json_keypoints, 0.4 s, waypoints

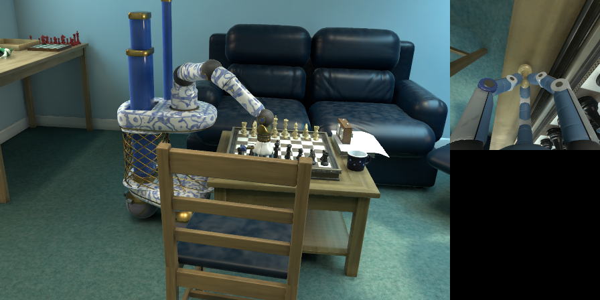R 486 -399 48, 0 0 -100, 23 97 0, 10, tips 0 -13 146, 11 6 146, -11 6 147. Base. Camera 471 -2176 839, -8 93 -36, 99 10 3
{"arm": {"points": [485.9, -399.6, 168.2, 482.3, -413.8, 48.2, 489.1, -384.8, 48.2], "thumb": [0.0, -13.3, 146.4], "index": [11.2, 6.5, 146.5], "middle": [-10.8, 6.2, 146.9]}, "base": [0.0, 0.0, 0.000]}

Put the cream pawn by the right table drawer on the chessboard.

{"arm": {"points": [486.0, -379.5, 257.1, 483.4, -388.6, 137.0, 487.9, -369.1, 137.1], "thumb": [0.0, -6.9, 143.5], "index": [3.3, 1.5, 142.5], "middle": [-2.8, 1.2, 141.8]}, "base": [0.2, 0.1, 0.000]}
